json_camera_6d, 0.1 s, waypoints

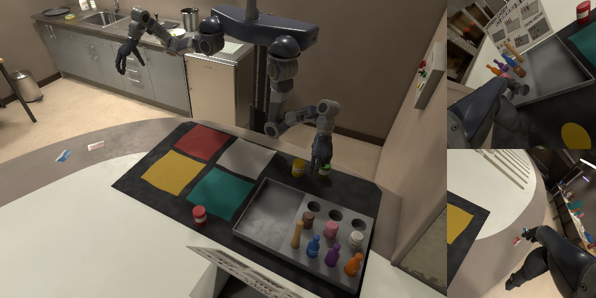R -441 -395 1358, 4 74 67, -69 50 -52, 96, tips 15 -12 123, 21 106 124, 4 106 125, -13 107 122, -28 104 102. L 373 68 1150, 5 74 67, 28 -65 71, 80, tips 15 1 125, 24 -94 126, 7 -94 126, -10 -40 66, -21 -39 59. Base. Camera 989, -4 -74 -67
{"right": {"position": [-0.441, -0.395, 1.358], "rotation": [0.720, 0.443, -0.534, -0.692, 0.505, -0.515], "gripper": 0.096, "thumb": [0.015, -0.012, 0.123], "index": [0.021, 0.106, 0.124], "middle": [0.004, 0.106, 0.125], "ring": [-0.013, 0.107, 0.122], "little": [-0.028, 0.104, 0.102]}, "left": {"position": [0.373, 0.068, 1.150], "rotation": [-0.959, -0.154, 0.237, 0.279, -0.651, 0.706], "gripper": 0.080, "thumb": [0.015, 0.001, 0.125], "index": [0.024, -0.094, 0.126], "middle": [0.007, -0.094, 0.126], "ring": [-0.010, -0.040, 0.066], "little": [-0.021, -0.039, 0.059]}, "base": [0.000, 0.000, 0.000]}

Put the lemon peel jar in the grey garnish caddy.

{"right": {"position": [-0.441, -0.395, 1.357], "rotation": [0.720, 0.444, -0.533, -0.693, 0.506, -0.514], "gripper": 0.096, "thumb": [0.015, -0.012, 0.123], "index": [0.021, 0.106, 0.124], "middle": [0.004, 0.106, 0.125], "ring": [-0.013, 0.107, 0.122], "little": [-0.028, 0.104, 0.102]}, "left": {"position": [0.365, 0.052, 1.169], "rotation": [-0.952, -0.172, 0.252, 0.302, -0.652, 0.696], "gripper": 0.080, "thumb": [0.015, 0.001, 0.125], "index": [0.024, -0.094, 0.126], "middle": [0.007, -0.094, 0.126], "ring": [-0.010, -0.040, 0.065], "little": [-0.021, -0.039, 0.059]}, "base": [0.000, 0.000, 0.000]}
